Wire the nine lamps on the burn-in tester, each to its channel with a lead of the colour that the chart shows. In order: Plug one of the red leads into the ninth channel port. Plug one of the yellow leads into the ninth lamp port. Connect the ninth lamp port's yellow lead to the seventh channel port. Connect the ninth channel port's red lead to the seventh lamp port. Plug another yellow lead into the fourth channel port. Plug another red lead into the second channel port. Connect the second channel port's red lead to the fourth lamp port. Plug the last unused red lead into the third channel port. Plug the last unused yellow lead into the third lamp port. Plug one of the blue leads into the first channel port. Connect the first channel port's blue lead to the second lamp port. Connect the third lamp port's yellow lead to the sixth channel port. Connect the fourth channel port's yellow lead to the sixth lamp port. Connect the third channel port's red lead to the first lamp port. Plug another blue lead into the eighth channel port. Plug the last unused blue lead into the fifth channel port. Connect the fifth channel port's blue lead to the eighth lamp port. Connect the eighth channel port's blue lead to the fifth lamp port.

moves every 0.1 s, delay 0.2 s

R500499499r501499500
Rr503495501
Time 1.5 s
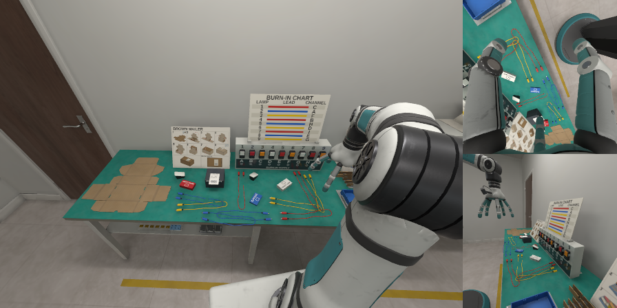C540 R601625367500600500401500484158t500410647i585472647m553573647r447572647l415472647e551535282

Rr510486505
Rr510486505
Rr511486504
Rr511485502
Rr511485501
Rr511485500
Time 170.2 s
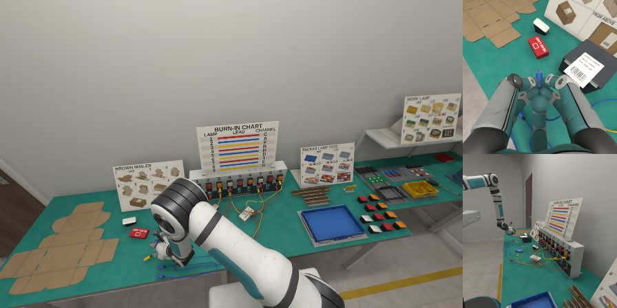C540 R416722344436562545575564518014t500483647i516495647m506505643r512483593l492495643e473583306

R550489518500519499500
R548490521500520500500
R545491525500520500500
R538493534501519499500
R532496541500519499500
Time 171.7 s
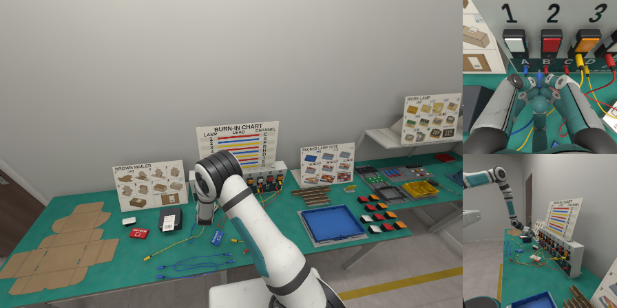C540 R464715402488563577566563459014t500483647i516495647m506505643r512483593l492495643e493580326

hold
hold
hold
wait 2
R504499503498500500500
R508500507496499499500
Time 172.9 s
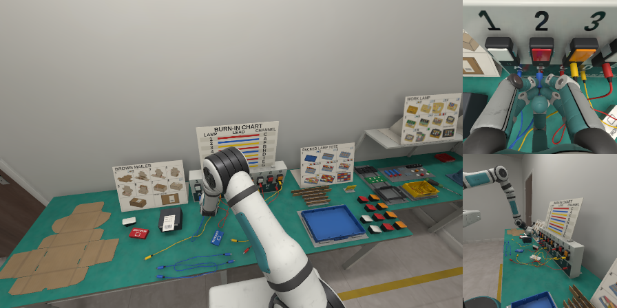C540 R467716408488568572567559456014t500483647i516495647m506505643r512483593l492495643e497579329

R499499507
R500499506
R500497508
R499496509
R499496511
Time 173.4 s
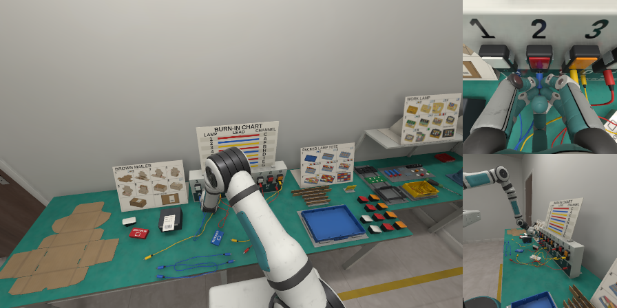C540 R467716412488568572567559455015t500483647i516495647m505507643r512483593l491497643e498581331

R499496511
R499495511
R499495511m494487491l514502491
R500497508
R500498505
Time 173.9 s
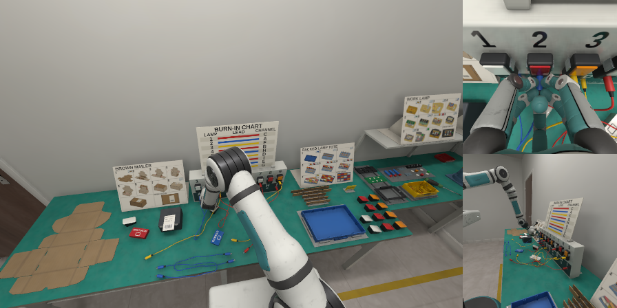C540 R466715414488569572567559455016t500483647i516495647m503509644r512483593l489499644e499581332

R501500502
R501501498
R502501495
R502500496
hold
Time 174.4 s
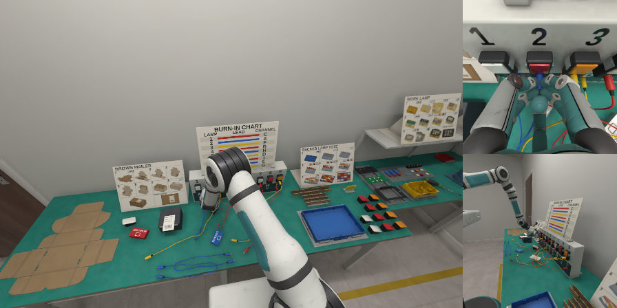C540 R467716413488568572567559456014t500483647i516495647m505506643r512483593l491496643e498581331

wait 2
Rm503504500l495499500
Rm504506500l493498500
Rl493498500
R501499499m504507501l493498500
Rm503505503l496500502
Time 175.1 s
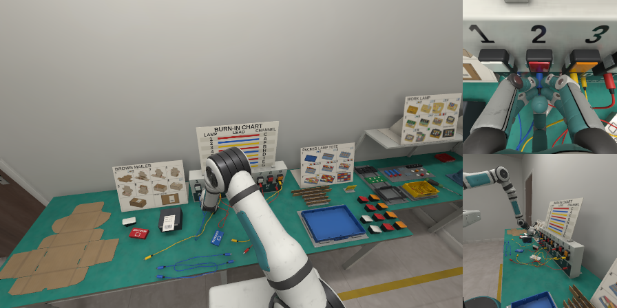C540 R467716412488568572567559456017t500483647i516495647m508509642r512483593l488494643e498581331

Rm501502503l500501502
Rm499499502l503502501
Rm498499502l502501502
hold
hold
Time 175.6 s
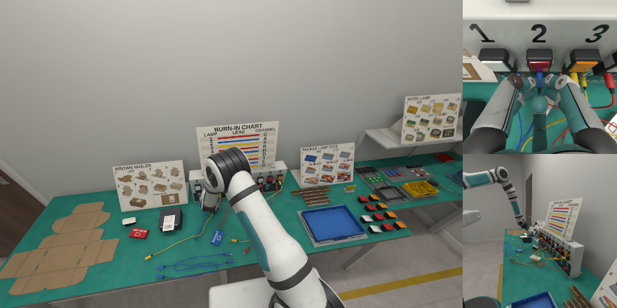C540 R467716412488568572567559456020t500483647i516495647m510513646r512483593l485494644e498581331

hold
R501491488
R501484477500499499500
R496488470498496496500
R491499468495493493500
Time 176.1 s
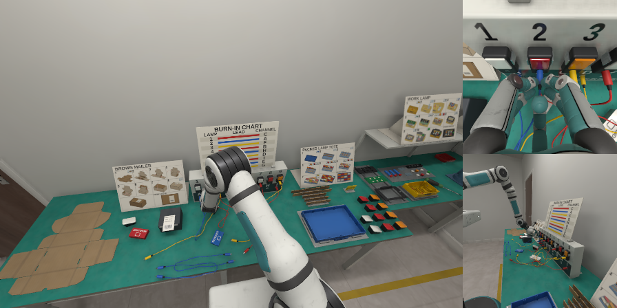C540 R466712406488568572568558456020t500483647i516495647m509513647r512483593l485494646e498577328

R486504466490488489500
R484504464487482486500
R485502465487480487500
R488500467487480490500
R489498468487480493500
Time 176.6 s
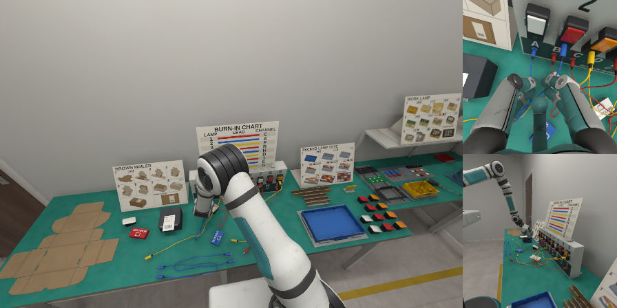C540 R460715389487582556587536468020t500483647i516495647m509513647r512483593l485495646e495571321

R489498468487478496500
R489499468487476498500
R489500466487474499500
R487499463486471501500
R485499461486469504500
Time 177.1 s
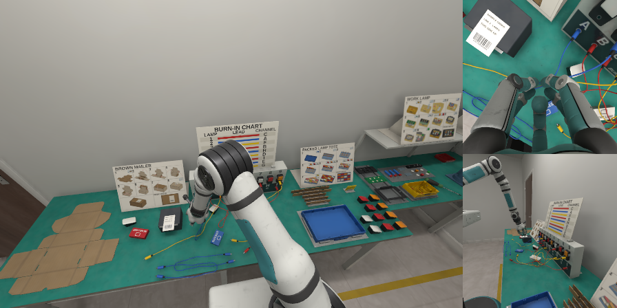C540 R452715371476593528597524501020t500483647i516495647m509513647r512483593l485495646e497565318

R482499465488471507500
R479500469491473510500
R472500474493474514500
R463500480496474519500
R459503485499474523500
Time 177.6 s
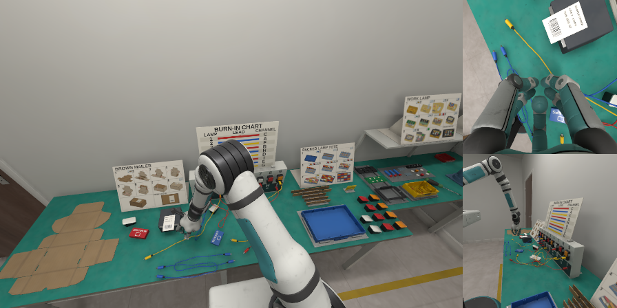C540 R440715352458590493580541544020t500483647i516495647m509513647r512483593l485495646e497568320

R458507488502475526500
R464513490504480525500
R473519492504485523500
R480526494504490517500
R483533495502496510500
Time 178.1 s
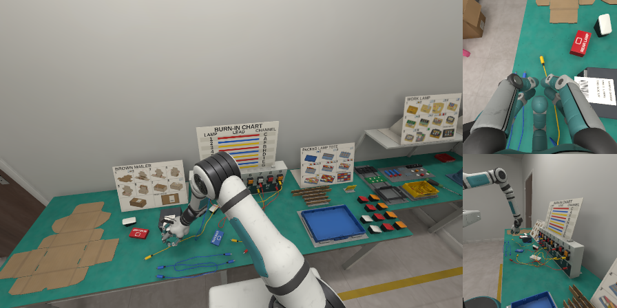C540 R418721344430566472531563571020t500483647i516495647m509513647r512483593l485495646e490585328

R485533495501499504500
R489528496
R493518498500500501500
R498508498
hold
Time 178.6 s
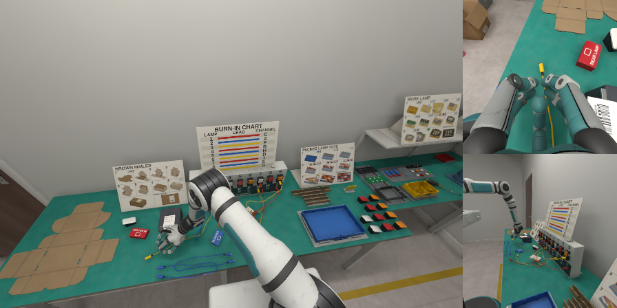C540 R411734343427562471525564573020t500483647i516495647m509513647r512483593l485495646e485602330

hold
hold
hold
R501499500
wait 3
R492503497
R482507494500501500500
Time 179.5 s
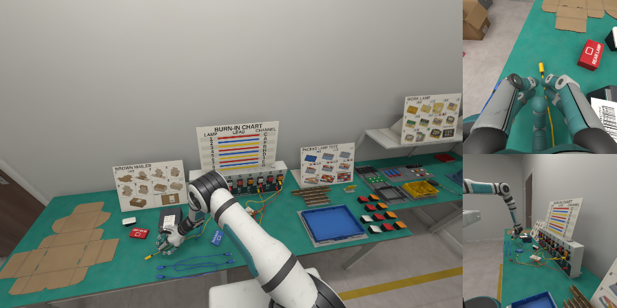C540 R411735343427562471525564573020t500483647i516495647m509513647r512483593l485495646e484603330

R474511492
R473514491501501500500
R478518493
R485521495
R493519497
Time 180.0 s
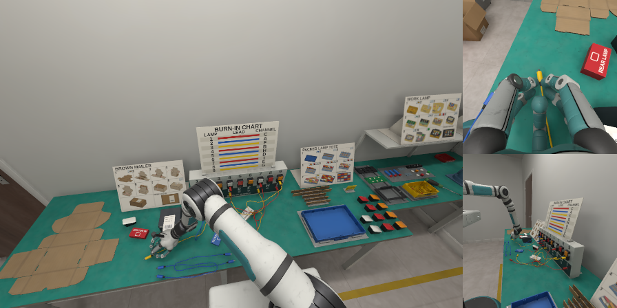C540 R399741340427562472526564573020t500483647i516495647m509513647r512483593l485495646e478612326

R498514498
R500507499
R501502499l499501501
Rm499505501l497503502
Rm498508501l496505502
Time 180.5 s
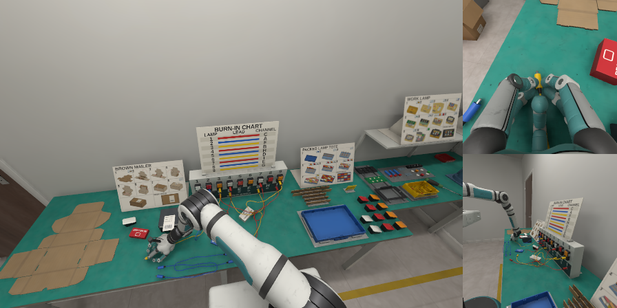C540 R396749339426562472526564573019t500483646i516495647m510511646r512483593l486493646e476619325

Rm491496498l506507499
Rm488490492l513509492
Rm490491492l511508492
Rm494497496l504506496
Rm495499497l503506497
Rm495499498l502506498
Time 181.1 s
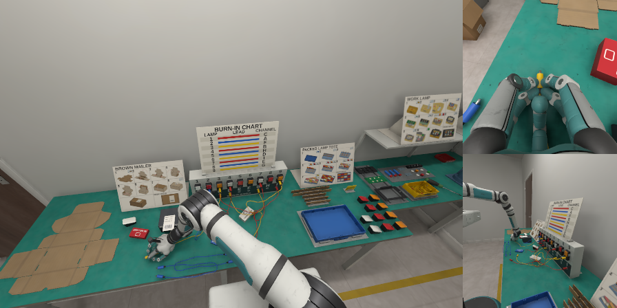C540 R396749339426562472526564573015t500483646i516495647m506507643r512483593l492496644e476619325

hold
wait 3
Rm491488490l514505490
hold
Rm492489491
Rm491491492l511507492
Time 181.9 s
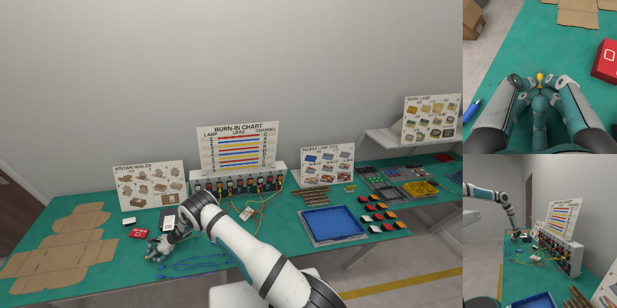C540 R396749339427562472526564573015t500483646i516495647m506506643r512483593l493496643e476619325

hold
hold
hold
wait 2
R503488500
R507476501
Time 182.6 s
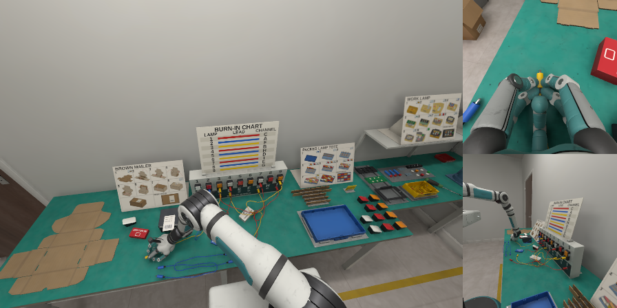C540 R396749339426562472526563573015t500483647i516495647m507506643r512483593l493496643e476619325

R515465504
R523461505499500499500
R529463506499501494500
R533468506498503488500
R536469507499506483500
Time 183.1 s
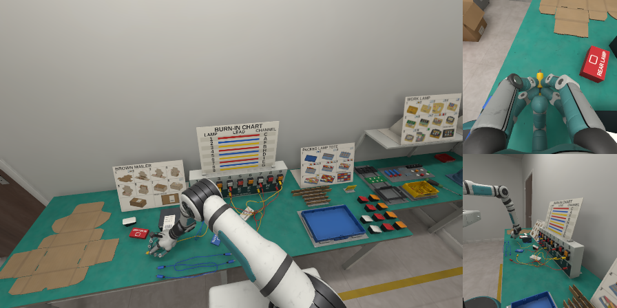C540 R403734341427563472527563572015t500483647i516495647m507506643r512483593l493496643e481600327

R539468508500508479500
R542469509502510478500
R544473511504512479500
R547481514506514481500
R548489516507516482500
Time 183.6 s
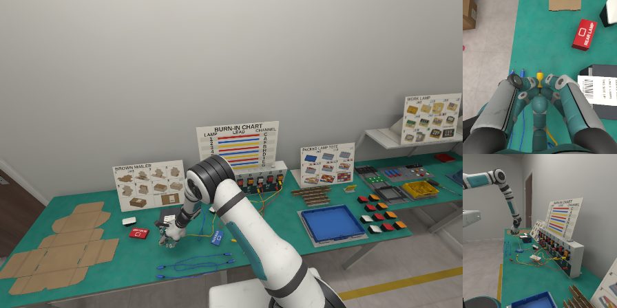C540 R427718347451586484560546565015t500483647i516495647m507506643r512483593l493496643e491574320

R549493518508517484500
R550495518509518486500
R550496518511518490500
R548496517512518493500
R537498512509514495500
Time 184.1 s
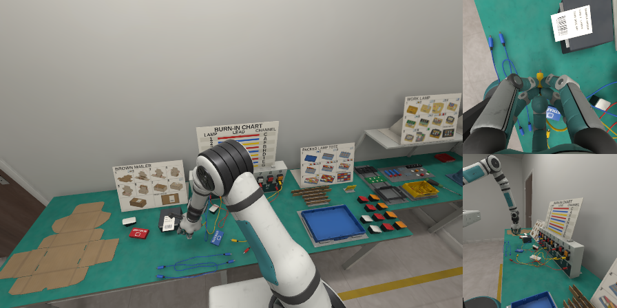C540 R450714356472596507585521549015t500483647i516495647m507506643r512483593l493496643e499562316

R523500506506508497500
R516501504505506498500
R516500503504506498500
R517499503504505498500
R516499504503505498500
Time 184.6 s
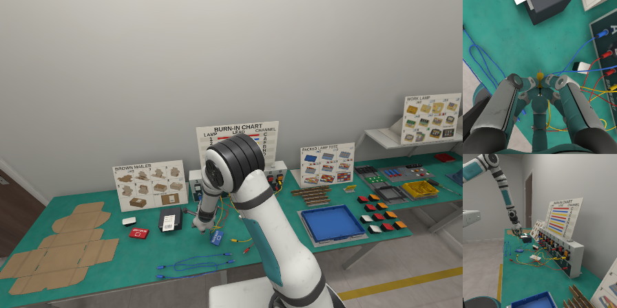C540 R466713363482595525594510532015t500483647i516495647m507506643r512483593l493496643e503560315

R515499504503506498500
R526499508507509497500
R540498513511514497500
R549497517512518500500
R551498519512519503500
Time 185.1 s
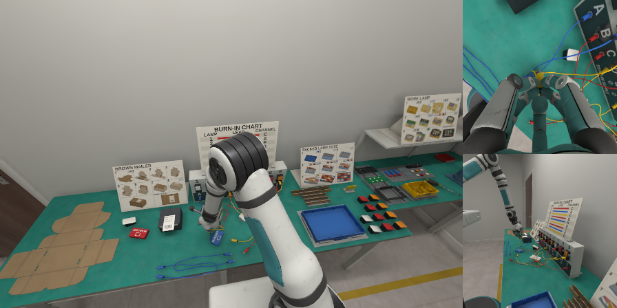C540 R476712367489593535598504521015t500483647i516495647m507506643r512483593l493496643e505559316

R550502522511519506500
R548506524511519508500
R547510526511519511500
R546512527510519514500
R546513527510519517500
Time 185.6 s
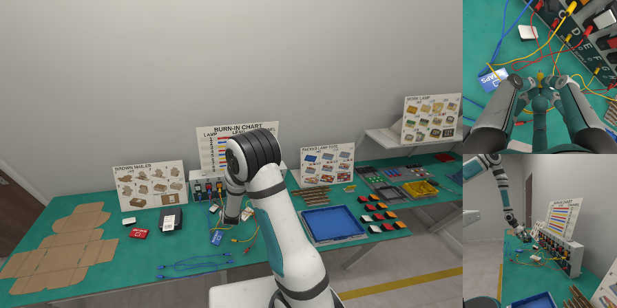C540 R502714379497583556598513487015t500483647i516495647m507506643r512483593l493496643e515563326

R547513527510519519500
R544513528510518521500
R539513528510516522500
R530513532508511518500
R520514537506506511500
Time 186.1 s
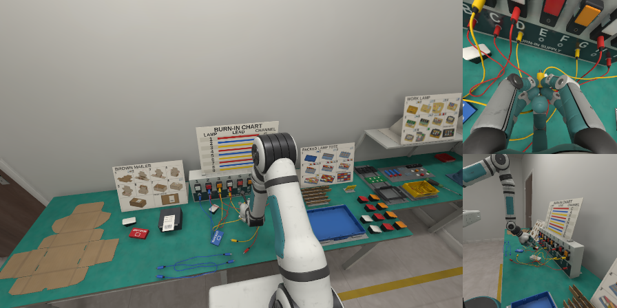C540 R527721397491568572575553460015t500483647i516495647m507506643r512483593l493496643e534577342

R511519539503503505500
R504524538
R500523530
R499520519
R499513508
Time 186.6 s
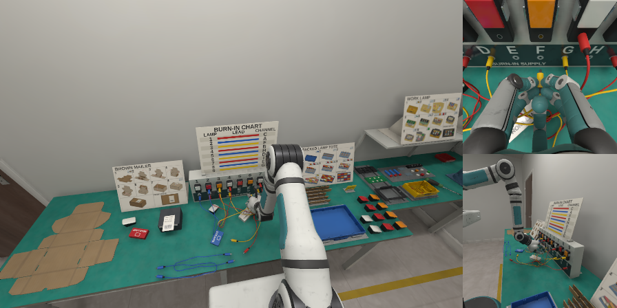C540 R532731415488563576566562458015t500483647i516495647m507506643r512483593l493496643e540593349

hold
hold
hold
R501499500
hold
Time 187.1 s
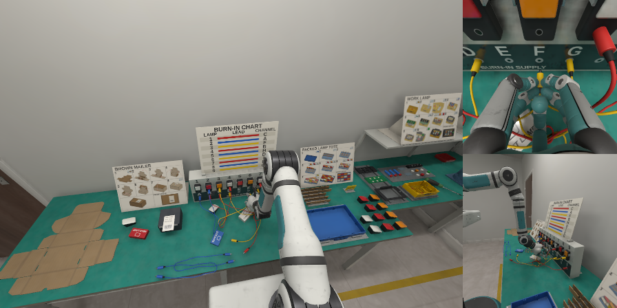C540 R532736419488563576566562458015t500483647i516495647m507506643r512483593l493496643e540596350

hold
R499500505498499500500
R498501511497498500500
R498501513497499500500
R498500511
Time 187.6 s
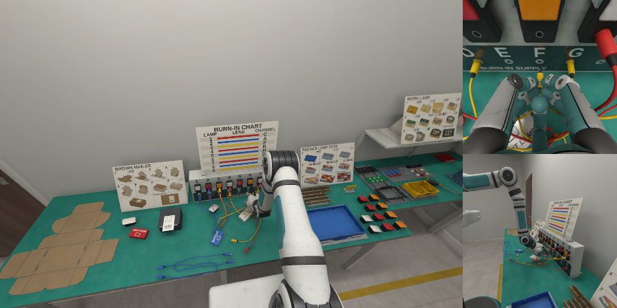C540 R531736422487565575567561458015t500483647i516495647m507506643r512483593l493496643e540597350

R498499509499500500500
R499500507
R499499507
R499498508
R499497510
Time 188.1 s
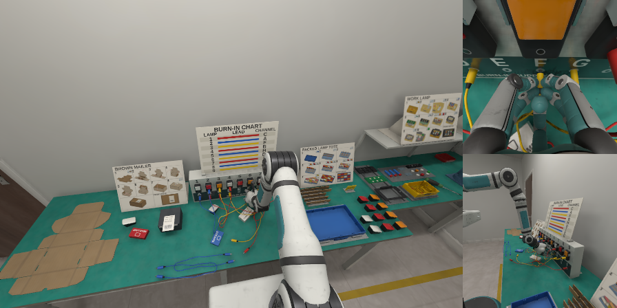C540 R530737426487567573567560456015t500483647i516495647m506507643r512483593l493497643e539598351

R499496512
R499494512
R499494513m494487491l514502491
R499494512m494487492l514502492
R499495510
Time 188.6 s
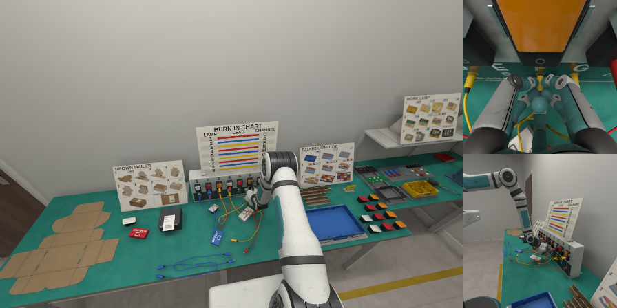C540 R530736429487568573567560456016t500483647i516495647m503510643r512483593l490500644e539598351

R499498507
R500500504
R501501499
R501502496
hold
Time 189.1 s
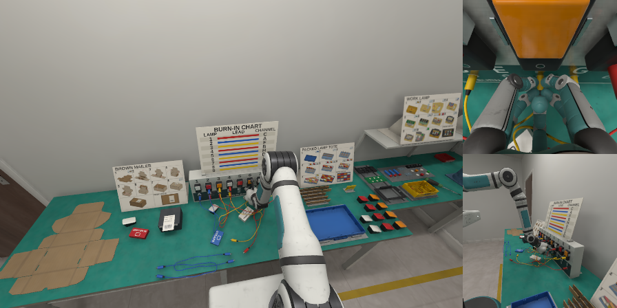C540 R530737429487567573567560456015t500483647i516495647m505508643r512483593l491498644e539598351

hold
hold
R501497500
R500496501
R500495504
R499495507
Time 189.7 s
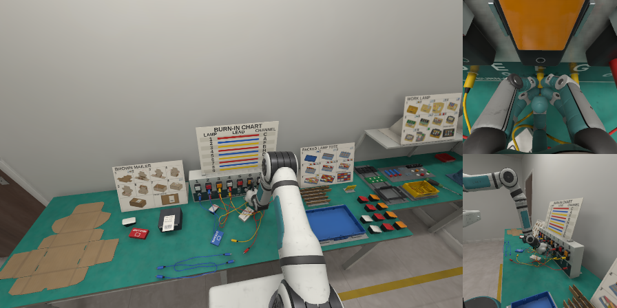C540 R530737428487567573567560457015t500483647i516495647m506507643r512483593l493497644e539598350

R499494509
R499494510
R499495509
hold
R499498506
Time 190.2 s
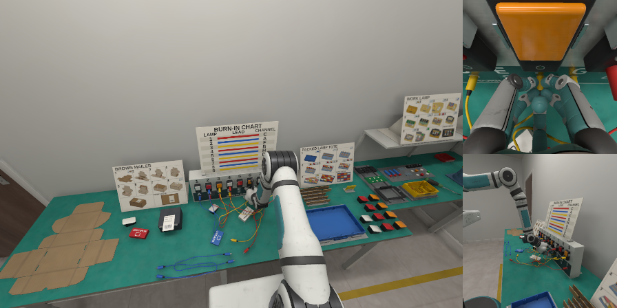C540 R530736429487568572567560456017t500483647i516495647m503511644r512483593l490501644e539597351

R500501503
R501503499
R501503496
R501502497m492490492l512505492
Rl510507493
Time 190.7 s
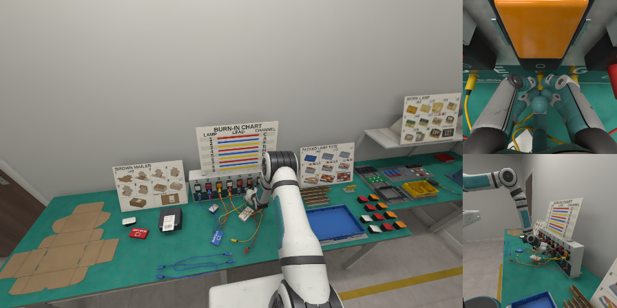C540 R530737428487567573567560456015t500483647i516495647m505508644r512483593l492498644e539598351

hold
hold
Rm504506500l493498500
hold
Rm504506500l493498500
Rm505506501l491497502
